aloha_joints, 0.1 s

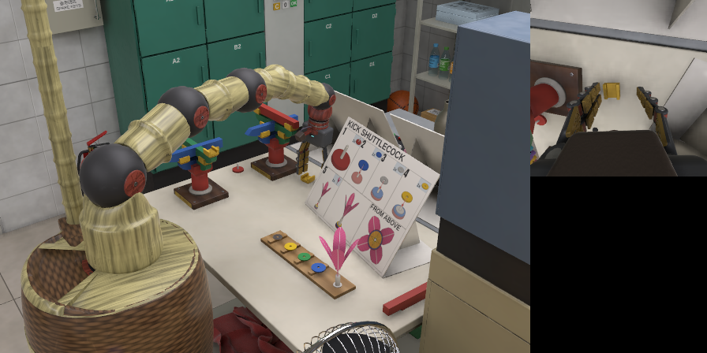R joints -28 74 10 31 8 63 7, 760 425 38, -5 11 -99, 30 -95 -12, 74. Torso joints 291. Base. Camera -177 -1082 983, 40 79 -47, 88 -47 -3
[-0.487, 1.299, 0.177, 0.543, 0.136, 1.105, 0.119, 0.56, 0.291, 0.000, 0.000, 0.000]

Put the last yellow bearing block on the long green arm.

[-0.489, 1.311, 0.179, 0.537, 0.137, 1.093, 0.119, 0.49, 0.291, 0.000, 0.000, 0.000]
